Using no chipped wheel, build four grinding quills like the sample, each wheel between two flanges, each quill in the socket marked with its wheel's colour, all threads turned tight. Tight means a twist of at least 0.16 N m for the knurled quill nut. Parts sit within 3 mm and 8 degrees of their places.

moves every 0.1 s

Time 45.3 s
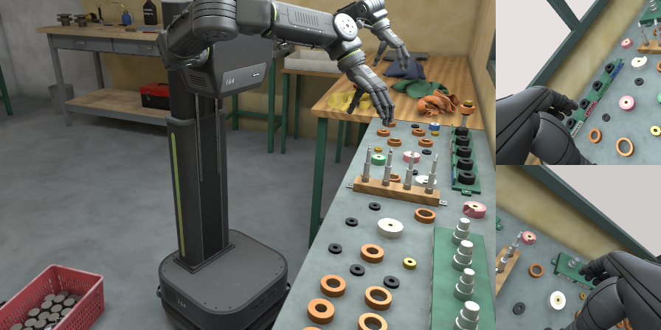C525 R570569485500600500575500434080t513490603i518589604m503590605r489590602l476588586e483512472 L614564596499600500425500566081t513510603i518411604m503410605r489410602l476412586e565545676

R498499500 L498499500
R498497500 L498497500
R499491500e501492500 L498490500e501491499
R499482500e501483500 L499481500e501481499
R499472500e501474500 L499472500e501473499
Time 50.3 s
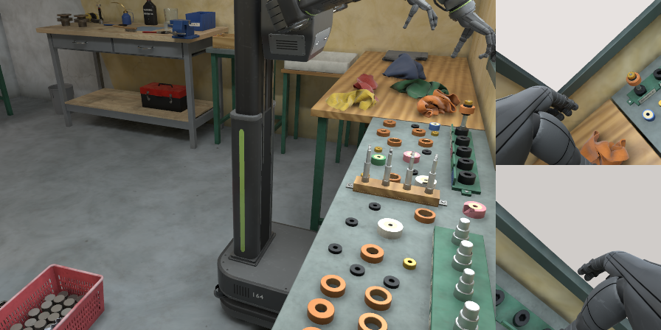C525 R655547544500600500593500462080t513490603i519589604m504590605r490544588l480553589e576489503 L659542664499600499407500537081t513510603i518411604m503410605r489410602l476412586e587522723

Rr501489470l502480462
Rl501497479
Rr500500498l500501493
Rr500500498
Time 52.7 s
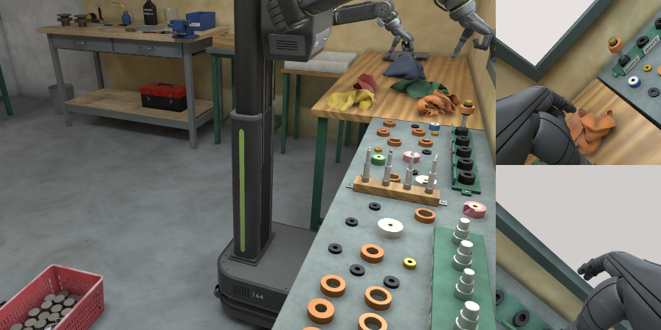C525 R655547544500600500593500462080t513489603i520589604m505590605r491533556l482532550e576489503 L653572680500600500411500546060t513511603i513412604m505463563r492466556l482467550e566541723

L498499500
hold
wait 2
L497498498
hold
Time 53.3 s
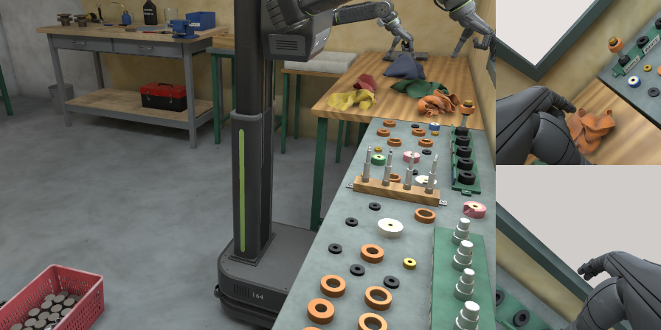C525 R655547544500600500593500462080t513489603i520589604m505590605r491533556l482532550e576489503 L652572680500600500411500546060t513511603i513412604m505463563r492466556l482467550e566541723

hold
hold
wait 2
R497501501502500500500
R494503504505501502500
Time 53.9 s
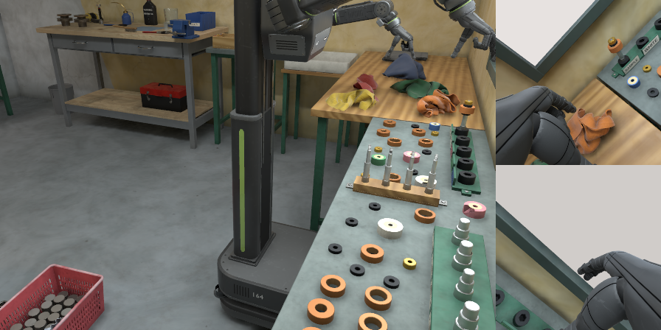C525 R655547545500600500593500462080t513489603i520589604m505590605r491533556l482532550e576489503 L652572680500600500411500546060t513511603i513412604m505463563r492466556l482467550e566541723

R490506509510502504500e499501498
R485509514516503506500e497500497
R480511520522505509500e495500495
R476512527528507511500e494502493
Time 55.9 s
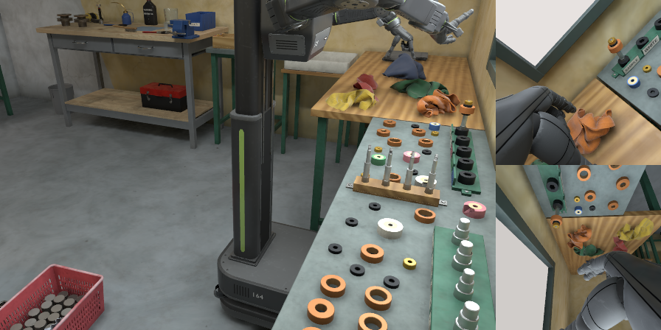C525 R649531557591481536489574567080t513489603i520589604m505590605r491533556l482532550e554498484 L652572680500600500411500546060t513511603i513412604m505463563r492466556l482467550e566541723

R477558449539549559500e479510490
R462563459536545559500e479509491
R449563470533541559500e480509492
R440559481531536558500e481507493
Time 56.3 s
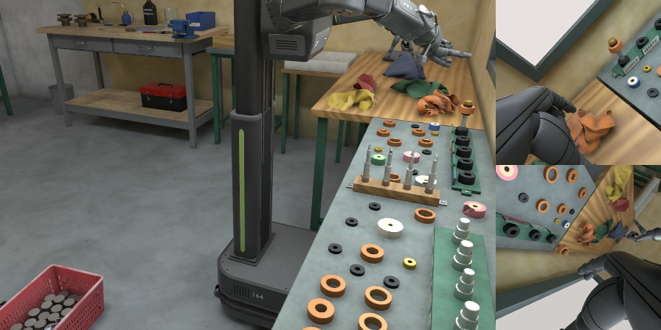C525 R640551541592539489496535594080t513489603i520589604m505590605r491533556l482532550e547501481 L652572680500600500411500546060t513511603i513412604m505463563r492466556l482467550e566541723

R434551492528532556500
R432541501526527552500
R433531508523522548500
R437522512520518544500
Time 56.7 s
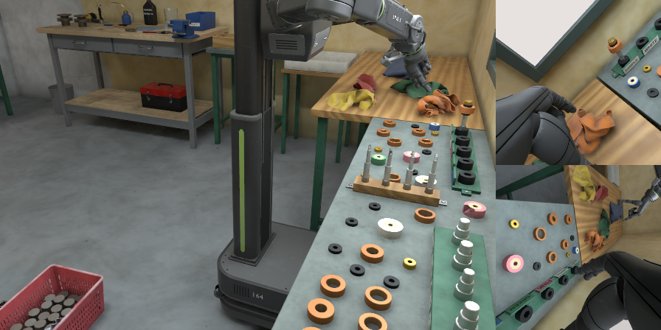C525 R619568539549586484515510598080t513489603i520589604m505590605r491533556l482532550e541504479 L652572680500600500411500546060t513511603i513412604m505463563r492466556l482467550e566541723

R443514514518514538500e490504498
R452508514515511532500
R461503512512508526500
R471501510509506519500
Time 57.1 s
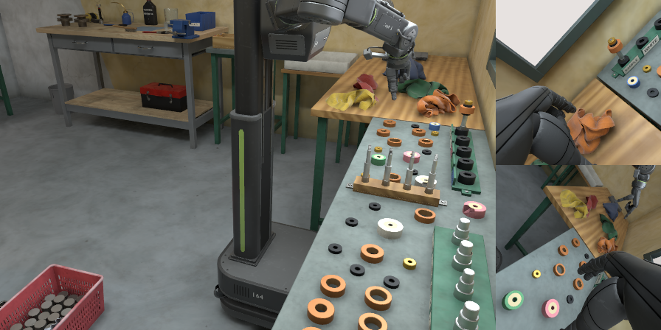C525 R601572543512599495527501596080t513489603i520589604m505590605r491533556l482532550e537505478 L652572680500600500411500546060t513511603i513412604m505463563r492466556l482467550e566541723

R481500507506504513500
hold
R495499501
hold
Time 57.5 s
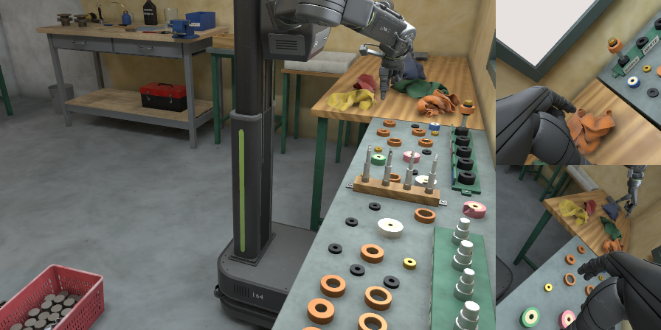C525 R596572545500600500530500595080t513489603i520589604m505590605r491533556l482532550e537506477 L652572680500600500411500546060t513511603i513412604m505463563r492466556l482467550e566541723

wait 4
R498499500
hold
hold
hold
R496503493t500503501i500495501m500497500 L500506492499498500500t500497501i500503501e503507498
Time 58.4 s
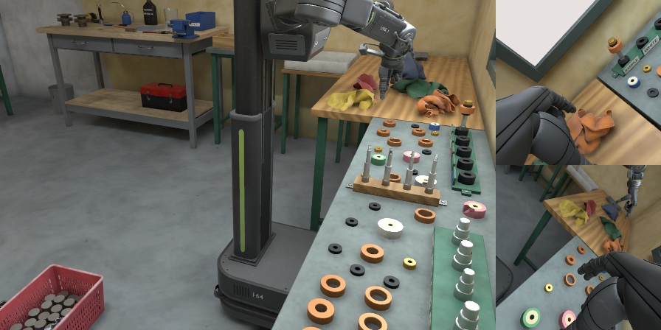C525 R596572545500600500530500595080t513489603i520589604m505590605r491533556l482532550e536506477 L652572680500600500411500546060t513511603i513412604m505463563r492466556l482467550e566541723

R492506485t500508501i500489501m500492500 L502514484498495501500t500492501i500508499e508512496
R487512472t500512501i500486501m500488500 L504526470496492502500t500490498i500512493e515511495
R482517462t500512500i500488500m500488500e463522496 L505536459495489502500t500489493i500512489
R479522454t500511500i500489500m500488500e457523497 L506544452494487502500t500488487i500510487
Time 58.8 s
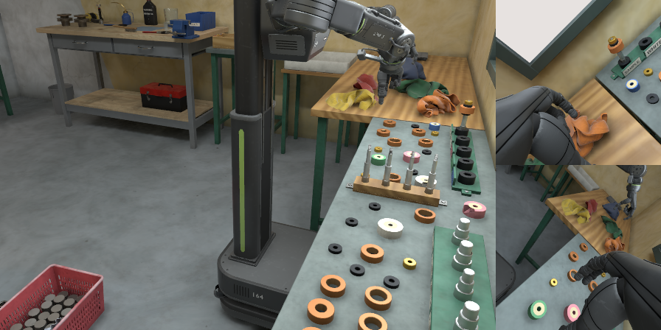C525 R593575538500600500530500595063t513501605i520575606m505578605r491533556l482532550e529509476 L654579672498600497408500539043t513500602i513426599m505463563r492466556l482467550e570544722

R477526450t500512500i500489500m500488500e457522499 L506549448494486502500t500490488i500508492
R476530449t500514500i500489500m500488500e461520502 L507552448493486501500t500495493i500504496e540501491
R476532449t500512500i500495500m500489500e466518503 L507555450493486501500t500496497i500502499e538516483
R478533452499499500500t500504500i500495500m500495500 L507556452493486501500t500499500i500502500e526541473
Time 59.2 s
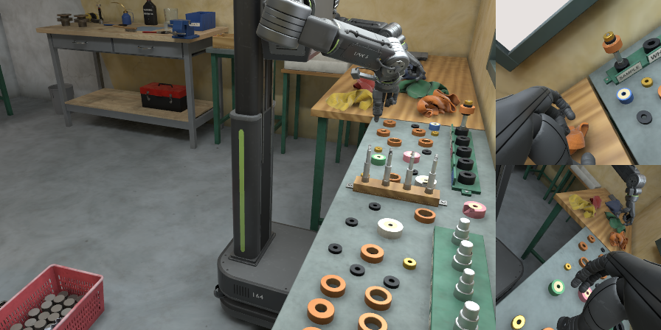C525 R586584522500600501530499595036t513515605i520563606m505564605r491533556l482532550e516516476 L656595656497599490403499525030t513491591i513433591m505463563r492466556l482467550e582544720

R480532456t500503500m500496500 L506557453493486501500t500493500i501507499m500500498r500500498l500500499e514561463
R483527465t500502499m500498499 L506556452493487500500t500498499i500501500m500500499r500500499l500501500
R487521474t501513497i500493498m500493498r500501498l500501498 L505554453494488500500i500499500
R492512485t500501500i500499500m500499500r500501500l500501500 L504545460495491500500m500500501r500500501l500500501
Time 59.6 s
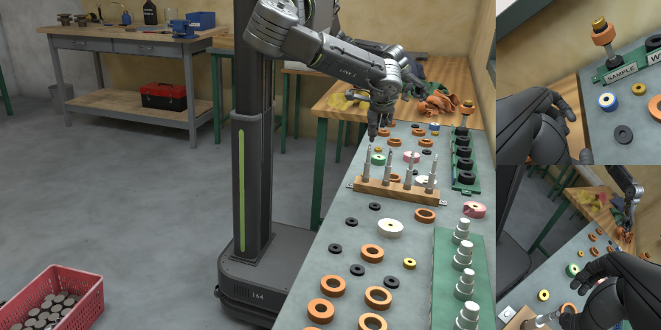C525 R581593510501600500529499596027t513520604i520559605m505559604r491533555l482533550e510519477 L659613642498598483401500510025t513487591i513436591m505463562r492467555l482468550e585564708

Rt500508499i500495499m500496499r500501499l500500499 L503535469496493500500
R498502498t499495501i500503501m500503501r500500501l501500501 L501522481
Rm500502501 L500511491
hold
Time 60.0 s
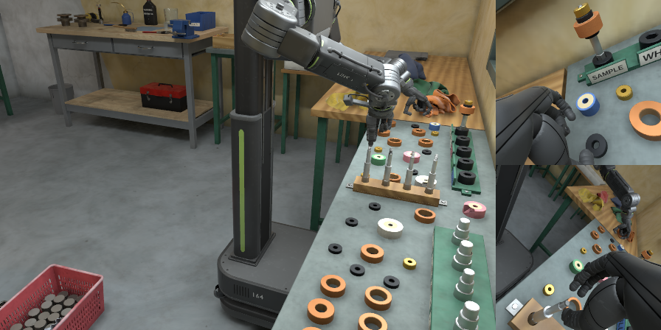C525 R580595507500600500529500596025t513521604i520558605m505559605r491534555l482533550e510520477 L660622634499598480400500505026t513488590i513434591m505463562r492466556l482467550e584573699

hold
hold
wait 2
L500500502
R500499501
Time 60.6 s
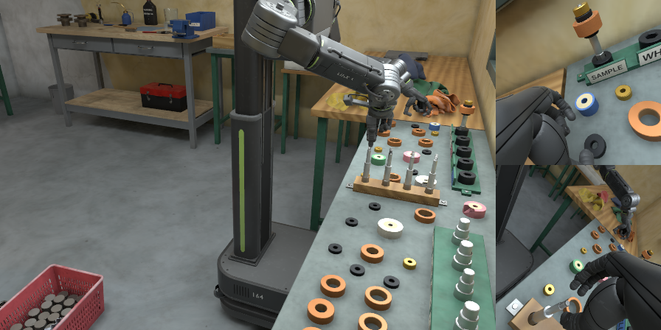C525 R580595508500600500529500596028t512519604i520559606m505560605r491534556l482533550e510520477 L660622633499598479400500504026t513488590i513434591m505463562r492466556l482467550e584574698

L501500503
hold
R499499501
hold
L499499500
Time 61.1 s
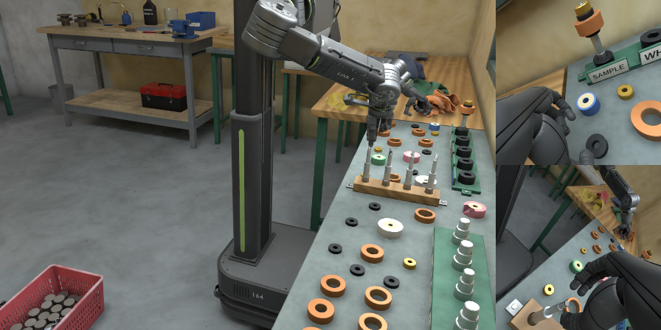C525 R580594508500600500529500596028t512519604i520559606m505560605r491534556l482533550e510520477 L660622634499598479400500504026t513488590i513434591m505463562r492466556l482467550e584573699

hold
R499503501
R499511501
R499521501
R499530501
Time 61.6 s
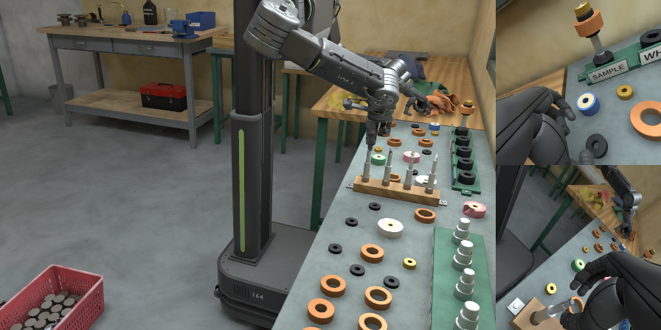C525 R580598508500600500529500596028t512519604i520559606m505560605r491534556l482533550e511520477 L660622634499598479400500504026t513488590i513434591m505463562r492466556l482467550e584573699

R499535501
R499533501
R499528501
R499522501
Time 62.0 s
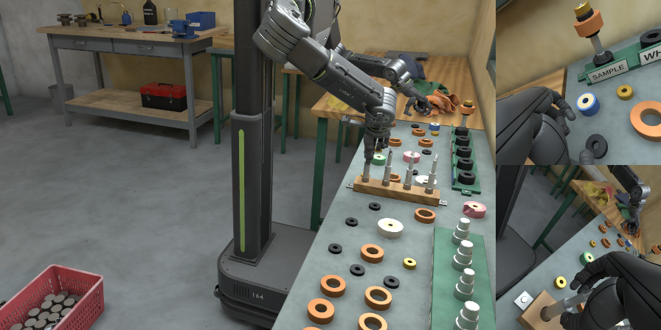C525 R580609508500600500529500596028t512519604i520559606m505560605r491534556l482533550e516522476 L660622634499598479400500504026t513488590i513434591m505463562r492466556l482467550e584573699

R499516501
hold
hold
hold
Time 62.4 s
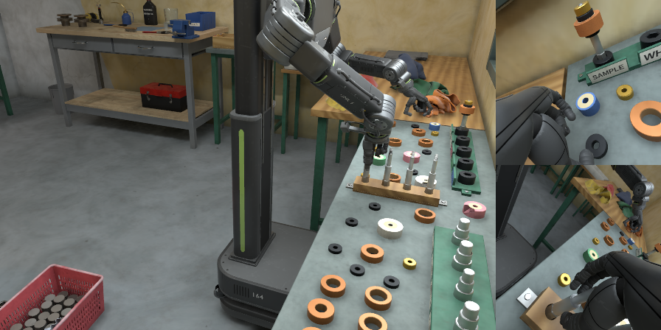C525 R580612508500600500529500596028t512519604i520559606m505560605r491534556l482533550e518523476 L660622634499598479400500504026t513488590i513434591m505463562r492466556l482467550e584573699

hold
Rt500502501i500497500m500497500
Rt500504501i500494500m500495500
Rt500505500m500494500
Rt500506500i500494500m500494500
Rt500506500i500494500m500494500
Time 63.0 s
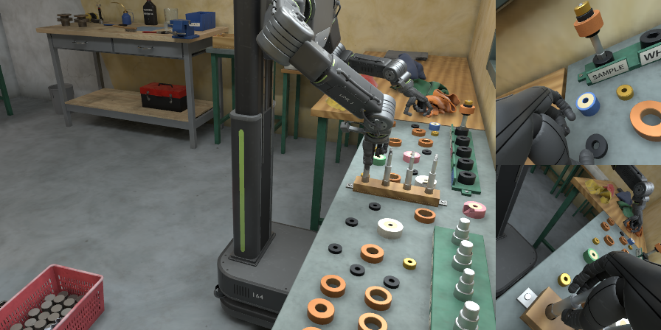C525 R580612508500600500529500596018t512523605i520554606m505554606r491534556l482533550e518523476 L660622634499598479400500504026t513488590i513434591m505463562r492466556l482467550e584573699

Ri500494500m500494500
Rt500505500m500495500
Rt501504499i500498499m500499499
Rt501510497i499496498m500497498r500500498l500500499
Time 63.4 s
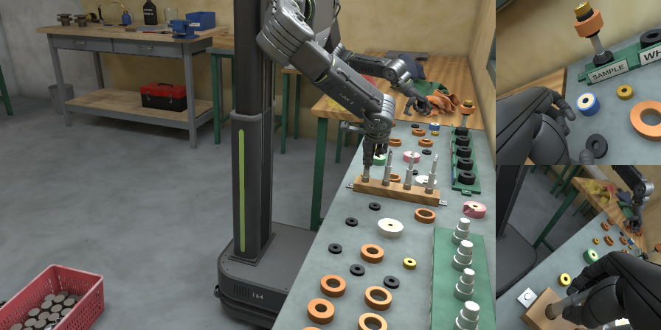C525 R580612508500600500529500596011t512526605i520550606m505549606r491534556l482533550e518523476 L660622634499598479400500504026t513488590i513434591m505463562r492466556l482467550e584573699

Rt502515494i499493497m499495496l500500498
Rt502515494m499494497r500500497
R499496501t501515495i498491497m499493497l501500498
R499492501i498490497m500494498r500500498l501500498
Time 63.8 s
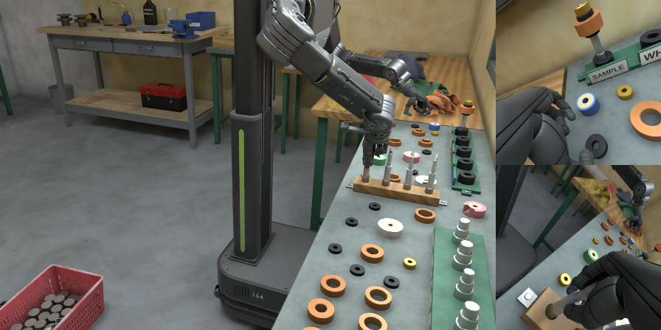C525 R580612508500600500529500596008t513529604i520550606m504548604r492534553l482533548e518523476 L660622634499598479400500504026t513488590i513434591m505463562r492466556l482467550e584573699

R499486500r500500498
R499481500r500500498l500500498
R499477500
R500474501r500500498l500500498
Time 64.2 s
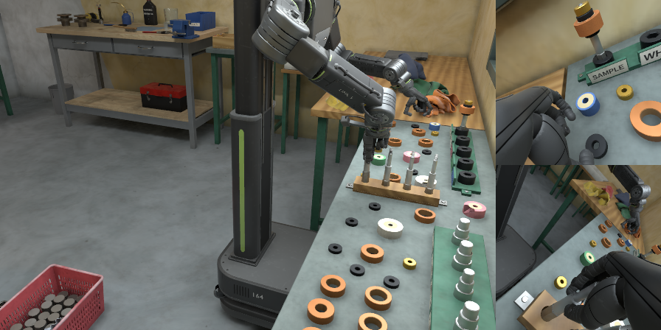C525 R580607508500600500529500596008t512529604i521549606m505548605r492534551l482533546e515522476 L660622634499598479400500504026t513488590i513434591m505463562r492466556l482467550e584573699

R503474503500501500500
R508475507500503500500
R519481515500506501500t503515495r500501498l500501499
R532485524500510500500
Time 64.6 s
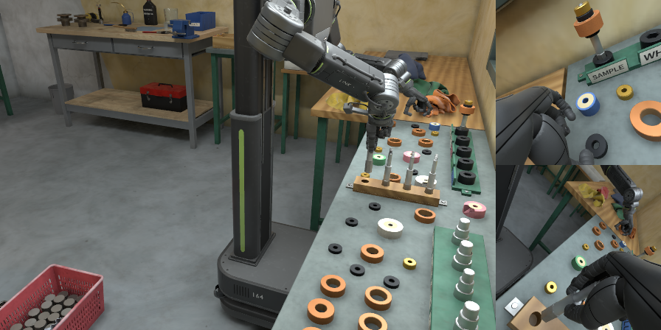C525 R582600509500600500532500595008t512529604i521549606m505548605r492534549l482533544e514521476 L660622634499598479400500504026t513488590i513434591m505463562r492466556l482467550e584573699

R544489533500513500500
R551491538500515500500
R556492542501516499500r500501499l500501499
R557493543501517499500e563492504
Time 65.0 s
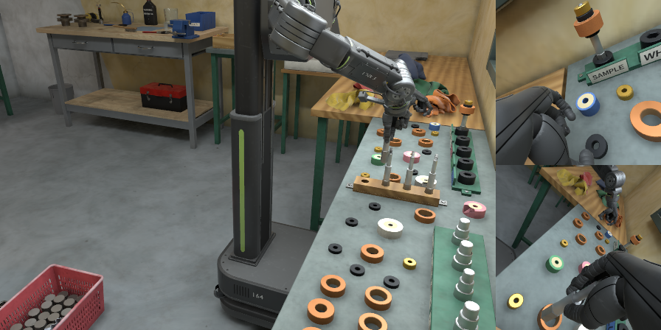C525 R597597520499600499546501589008t512529604i521549606m505548605r492535548l482534544e527520476 L660622634499598479400500504026t513488590i513434591m505463562r492466556l482467550e584573699

R558494544501517499500
R557495544500517499500
R558496544500517499500
R558496544500517499500
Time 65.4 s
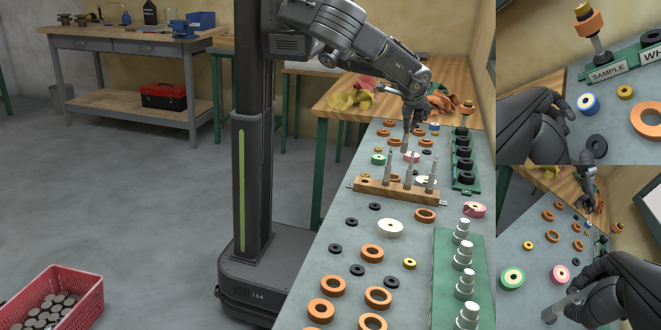C525 R615596534499600499561501579008t512529604i521550606m505548605r492535547l482535543e548517479 L660622634499598479400500504026t513488590i513434591m505463562r492466556l482467550e584573699

R558498544501517499500i497489496m500495498r499501499e567491530
R558499544501517499500
R558500543500517498500
R558500543500517498500
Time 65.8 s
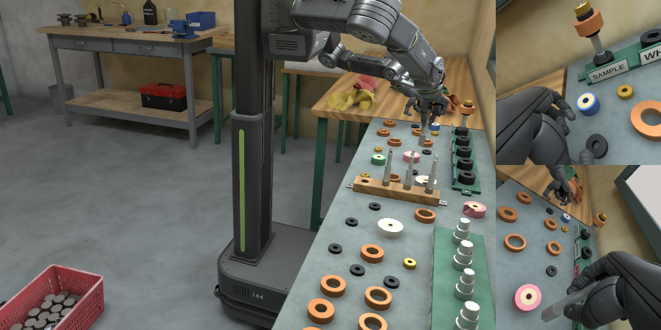C525 R633596547499600500574501567008t512528604i520550606m505548605r491536547l482535543e568515489 L660622634499598479400500504026t513488590i513434591m505463562r492466556l482467550e584573699

R558501543500518498500
R558502543500518499500
R558504543500518499500e544518549
R558505542500518499500e543518555
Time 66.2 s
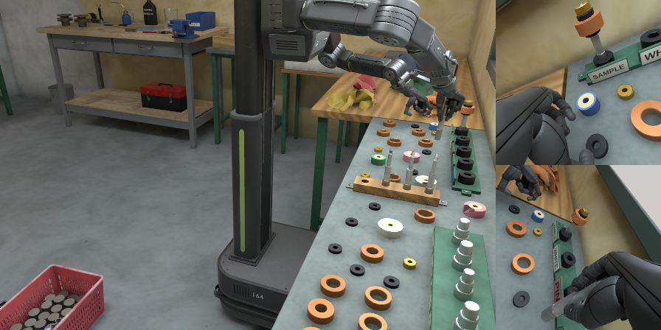C525 R652597561499600500586501552008t512528604i520550606m505548605r491536547l482535543e583519503 L660622634499598479400500504026t513488590i513434591m505463562r492466556l482467550e584573699

R558507542500517499500e539518560
R557508542500517499500e536520566
R555508541500517498500e532524570
R553508539500516498500e524532572
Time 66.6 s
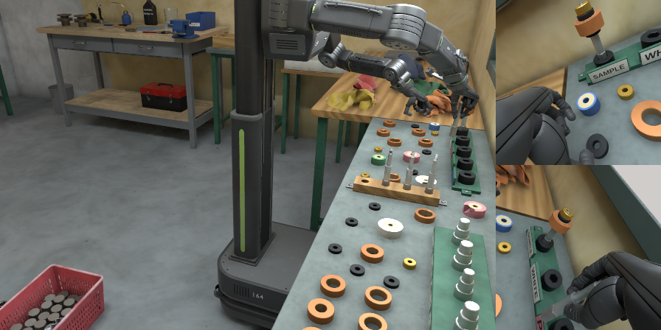C525 R670599575499600500594501535008t512528604i520550606m505548605r491536547l482535543e594525523 L660622634499598479400500504026t513488590i513434591m505463562r492466556l482467550e584573699

R543508532500514498500e515534564
R533506524500511499500e508531556
R519505514
hold
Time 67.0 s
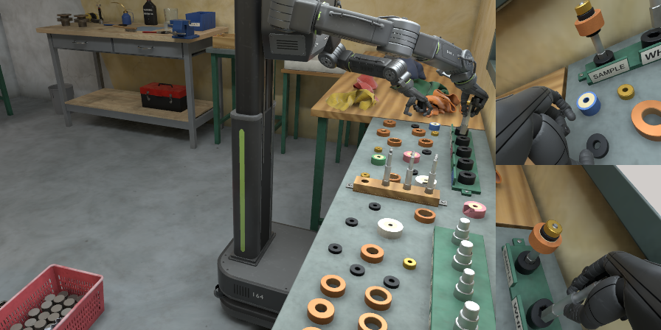C525 R682602584499600501597501523008t512528604i520550606m505548605r491536547l482535543e598534541 L660622634499598479400500504026t513488590i513434591m505463562r492466556l482467550e584573699

hold
hold
hold
hold
hold
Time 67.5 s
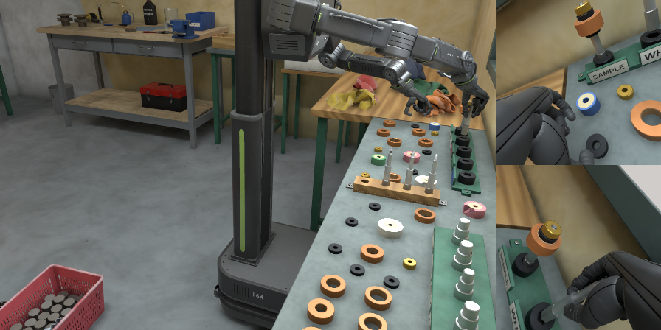C525 R683602585500600500598500522008t512528604i520550606m505548605r491536547l482535543e598536543 L660622634499598479400500504026t513488590i513434591m505463562r492466556l482467550e584573699

Rt501514495m500496498
R497498499
R497498498
R497498498
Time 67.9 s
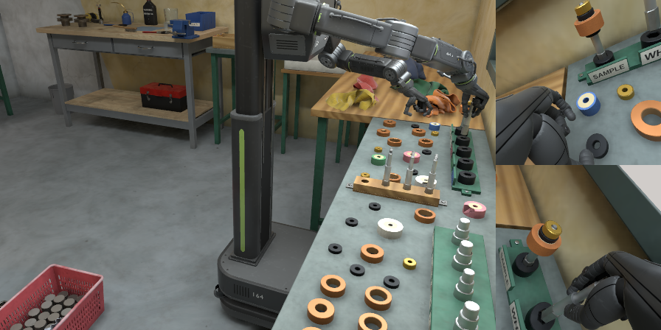C525 R683602584500600500598500522008t512528604i520550606m505549605r491536547l482535543e598535543 L660622634499598479400500504026t513488590i513434591m505463562r492466556l482467550e584573699

hold
hold
hold
R496503498501503496500e497506493
R495507498503505493500e495512488
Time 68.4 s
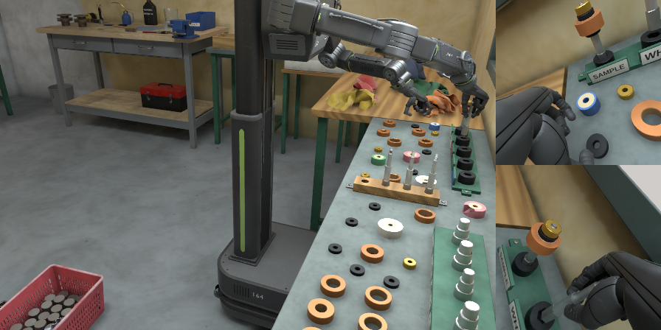C525 R683603584501600500598499521008t512528604i520550606m505549605r491536547l482535543e598536542 L660622634499598479400500504026t513488590i513434591m505463562r492466556l482467550e584573699

R495510498503505493500e493516489
R496510499e495516496
R497512499e496516503
R498514500e496515507
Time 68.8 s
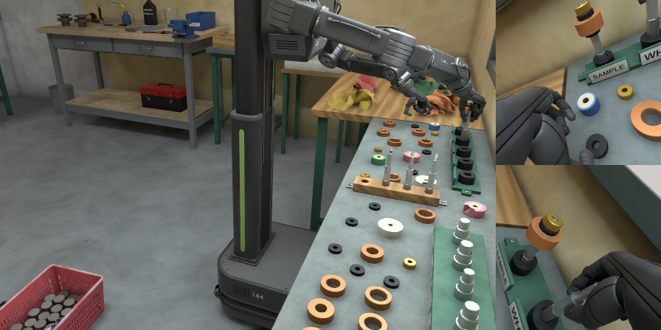C525 R682607584506600503598493517008t512528604i520550606m505549605r491536547l482535543e596540539 L660622634499598479400500504026t513488590i513434591m505463562r492466556l482467550e584573699

R498515500e497515509
R498514500e497514509
R498509499
hold
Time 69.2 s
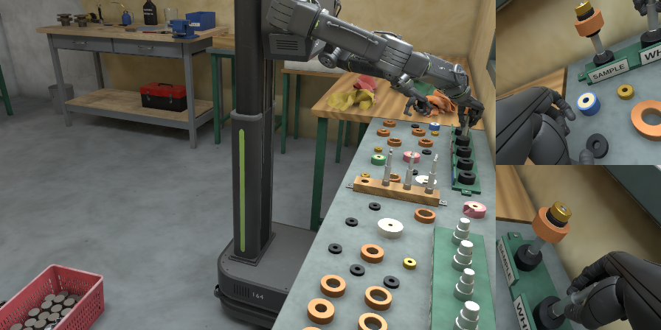C525 R682611584506600503598493517008t512528604i520550606m505549605r491536547l482535543e595545541 L660622634499598479400500504026t513488590i513434591m505463562r492466556l482467550e584573699

hold
hold
R498500499t502511497i499491497m500497499 L499508499
Rt501504499i500497499m500499500 L499517498
Rt500499500i500501500m500501500e498506502 L498524497
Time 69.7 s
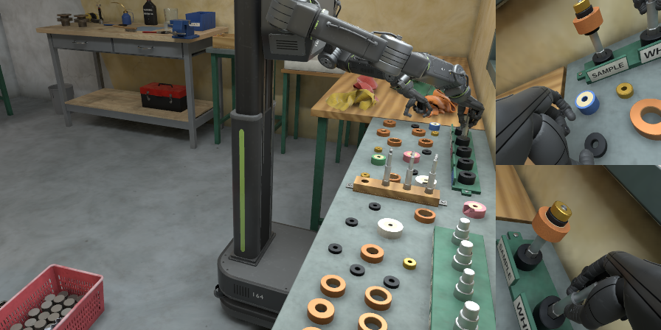C525 R682611584507600503598493517008t512528604i520550606m505549605r491536547l482535543e595545541 L660624634499598479400500504026t513488590i513434591m505463562r492466556l482467550e584574698

Rt500499500i499502500m500501500 L499525498
R498496500t500498500i499502500m500502500 L498523499
R498490500t500498500i499502500m500503500 L499518499
R499480500t500494500i500506500m500506500r500499501l500500501 L499512500
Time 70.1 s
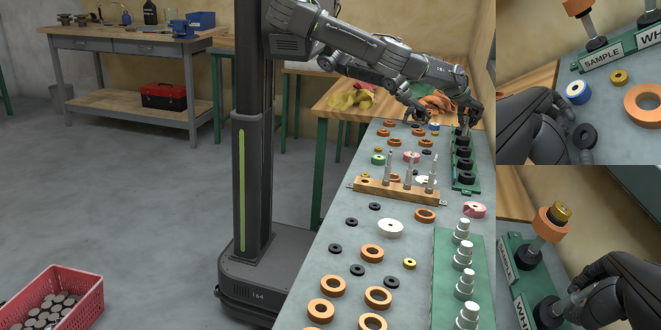C525 R682610584506600503598493517013t512526605i519553606m505551605r491536547l482535543e594546541 L660632633499598479400500504026t513488590i513434591m505463562r492466556l482467550e582577695

R499470499t500493500i500507499m500508500l500500502
R498462500t501495500m500506500r500498505l500499503 Lt501500500
R499457500r500499504l501498505
R499460500
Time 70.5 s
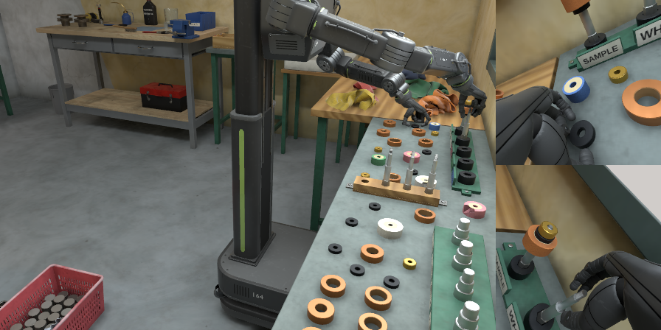C525 R682600584507600503598493517026t512520605i519559605m505559605r491534551l481534546e595542537 L660633633499598479400500504026t514487590i513434591m505463562r492466556l482467550e582577695

R499467500r500500502l500500502 Lt501500501
R499479499l500500501
R499489499r500500502l500500501
Ri500499500 Lt500500501i500499501
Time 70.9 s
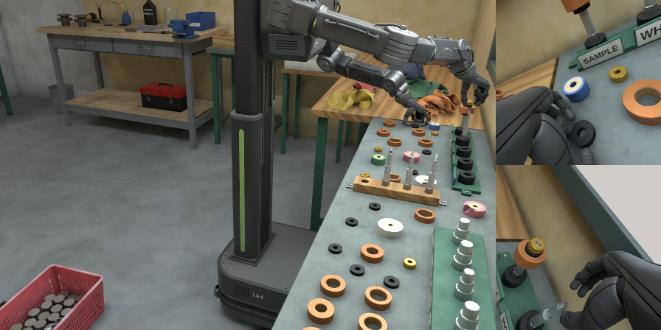C525 R682592584507600503598493517027t513520605i519559605m505559605r491534553l481533548e596538534 L660633634499598479400500504026t514487590i513434591m505463562r492466556l482467550e583577695

Rr500500502 Lt499501501
Rl501500501
Rr500500502
Lt498501501i499499501
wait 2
R500500500
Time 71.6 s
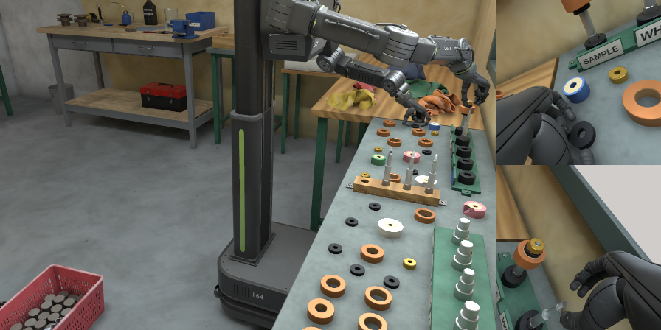C525 R682592584506600503598493517026t513520605i519559605m505559605r491534556l482533550e596538534 L660633633499598479400500504026t514487590i513434592m505463562r492466556l482467550e583577695

hold
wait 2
Lt499497500i500502500
Lt500495500i501505500
hold
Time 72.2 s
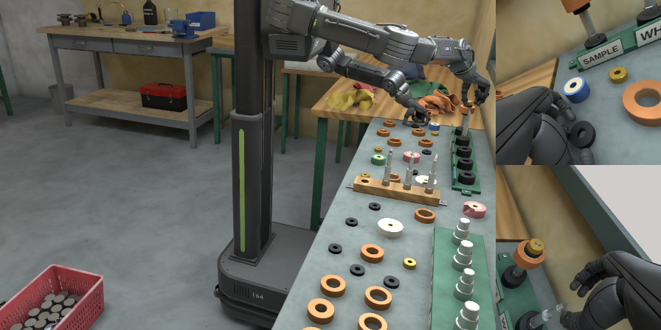C525 R682592584506600503598493517026t513520605i519559605m505559605r491534556l482533550e596538535 L660633633499598479400500504024t514486590i513436591m505463562r492466556l482467550e582577695

Li501505500
Li500505500
Li500505500
Lt500498500i500505500
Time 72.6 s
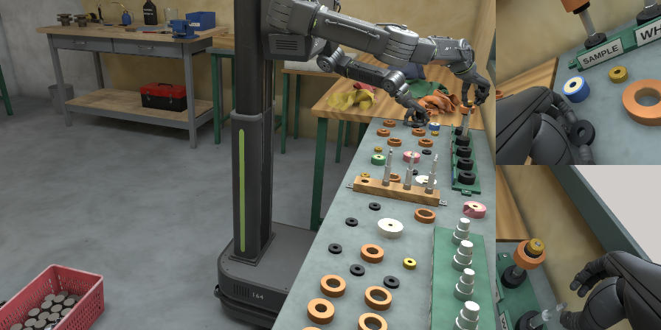C525 R682592584506600503598493517026t513520605i519558605m505559605r491534556l482533550e596538535 L660633633499598479400500504018t514483590i514442591m505463562r492466556l482467550e582577695

Lt500496501i500504501
Lt500498501i500500501
Lt499498500i500502499m500500499r500500499l501500499
Lt500496499i501505498m500500497r500500497l501500498
hold
R498499499 L499500499t500496499i501506498m500500497l501500498
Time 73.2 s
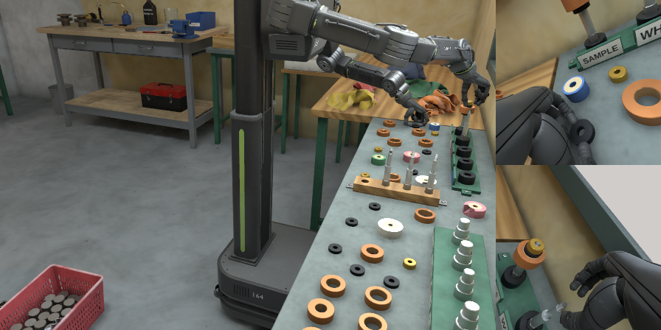C525 R682592584506600503598493517026t513520605i519559605m505559605r491534556l482533550e596538535 L660633633499598479400500504015t514481590i514443591m505463560r492467553l482467548e582577695

R492498493 L499495499m500500497r500500498l501500498
R484496486 L499488498
R471494475500499501500 L503478490500501500500
R460492466500498501500e477497446 L507469481500503500500t499498499i500505499m500500497r500500498l500500498
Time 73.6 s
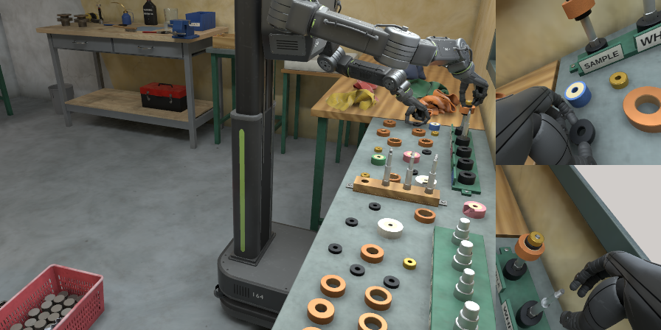C525 R677591579506600503598493517026t513520605i519558605m505559605r491534556l482533550e594538528 L661629632499598479400500505015t515480591i514443591m505463557r492467552l483467547e583577695

R451492458e471494439 L512462469500506500500t499500499i500504499
R447492454500498501500 L516458460500508500500m500500499r500499499l500499499
R445493452500498502500 L519456453500510500500m500500501l500499500
R444494452500497502500 L521455450500510500500
